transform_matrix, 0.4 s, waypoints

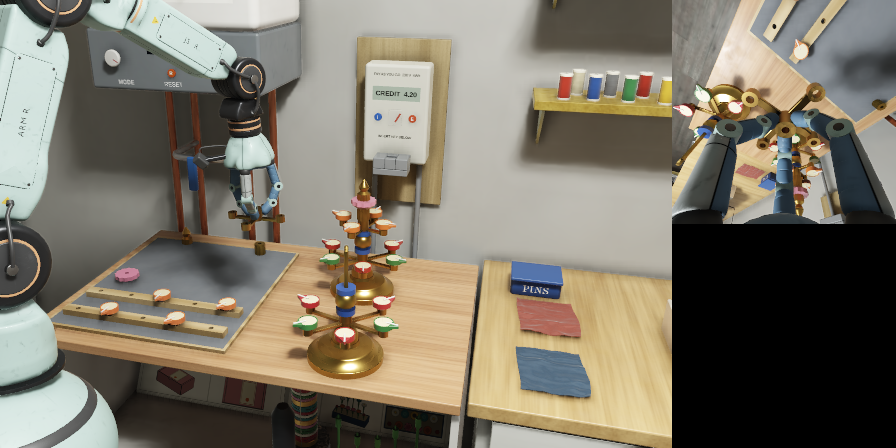R 374 -231 241, 3 -8 -100, 99 14 2, 16, tips 0 -15 146, 16 8 146, -13 9 146. Base. Camera -695 -660 676, 90 23 -38, 25 -97 0
matrix: -0.134 0.991 0.030 0.374 0.988 0.136 -0.076 -0.231 -0.080 0.019 -0.997 0.241; gripper: 0.016; thumb: 0.000 -0.015 0.146; index: 0.016 0.008 0.146; middle: -0.013 0.009 0.146
base: 0.000 0.000 0.000

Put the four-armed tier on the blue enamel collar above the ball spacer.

matrix: -0.049 0.999 0.017 0.329 0.995 0.051 -0.088 -0.339 -0.089 0.012 -0.996 0.270; gripper: 0.002; thumb: 0.000 0.000 0.139; index: -0.004 -0.003 0.134; middle: 0.004 -0.002 0.136
